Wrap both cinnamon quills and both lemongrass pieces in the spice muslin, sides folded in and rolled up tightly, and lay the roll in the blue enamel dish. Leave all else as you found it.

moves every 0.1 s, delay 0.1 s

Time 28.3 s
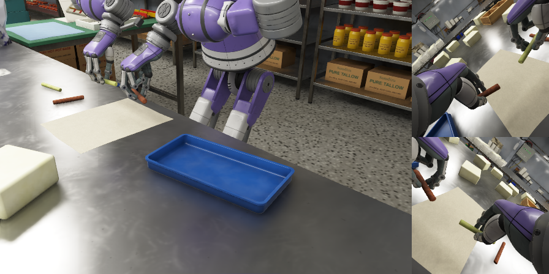C527 R423591523500600499441499419009t515534625i524557625m506558625r490543556e391538604 L454591491499600500588501548010t515468624i524443625m506442625r490457556e539532460

R487503506500499500500 L491507509500496500500
R476506511 L483514517500492500500
R470508513500498500500 L478519523500489500500
R471507512 L473523528500487500500e448529514
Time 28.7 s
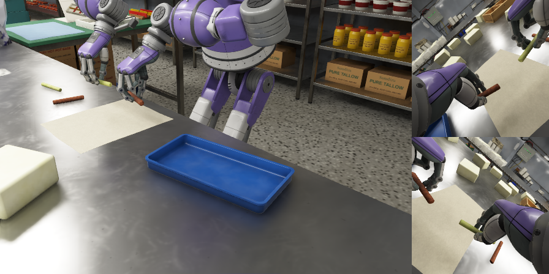C527 R416593526499600500442499418009t515534625i524557625m506558625r490543556e390537609 L450595495499600500584500555010t515468624i524443625m506442625r490457556e532536461

R479505509 L473523528500487500500e449528519
R488503505 L475524526499488500500e455527522
L479523522499490500500e465524522
L486522515500493500500e478518518
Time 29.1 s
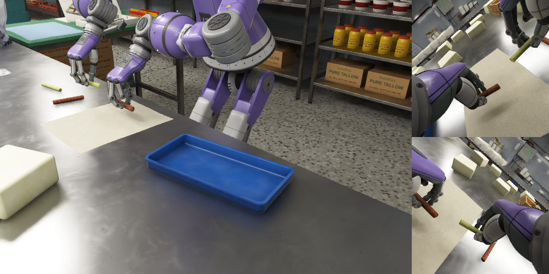C527 R409595529500600500443499418009t515534625i524557625m506558625r490543556e390535618 L439604506500600499573501569010t515468624i524443625m506442625r490457556e512548468

L493520508500496500500
L498514502
L500509501
L500504500
